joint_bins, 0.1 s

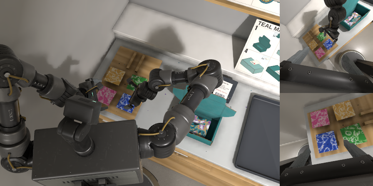R joints 78 44 -108 127 -42 -31 -81, 429 -149 118, 26 42 -87, 85 -53 0, 110. L joints 154 -7 -120 143 -22 -18 -35, 338 -33 380, 38 -42 -82, -92 -13 -36, 110. Torso joints 873. Base. Camera -246 -210 1574, 43 1 -90, -9 -99 -5

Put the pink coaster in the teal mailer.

130 115 127 119 129 128 134 255 128 128 128 128 128 128 128 255 128 128 128 128
